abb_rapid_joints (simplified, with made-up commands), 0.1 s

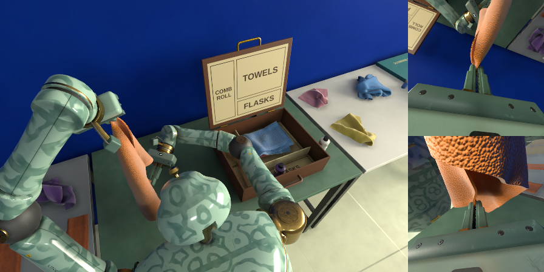R joints 104 10 -88 66 -50 98 -118, 478 95 148, -71 65 -28, 67 74 0, 3. L joints 162 26 -70 79 163 -146 -56, 455 127 522, 62 -15 -77, 2 99 -17, 4. Torso joints 157. Base. Camera -30 48 924, 62 -22 -75, -38 -92 -5
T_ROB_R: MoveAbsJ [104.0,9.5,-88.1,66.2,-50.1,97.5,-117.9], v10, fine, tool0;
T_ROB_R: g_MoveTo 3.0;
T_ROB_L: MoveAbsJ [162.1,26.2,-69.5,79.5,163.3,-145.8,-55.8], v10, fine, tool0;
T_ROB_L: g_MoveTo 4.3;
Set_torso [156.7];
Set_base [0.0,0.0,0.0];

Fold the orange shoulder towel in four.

T_ROB_R: g_MoveTo 0.0;
T_ROB_L: MoveAbsJ [162.1,26.2,-69.5,79.5,163.3,-145.8,-55.9], v10, fine, tool0;
T_ROB_L: g_MoveTo 3.4;
Set_base [0.1,0.0,0.0];
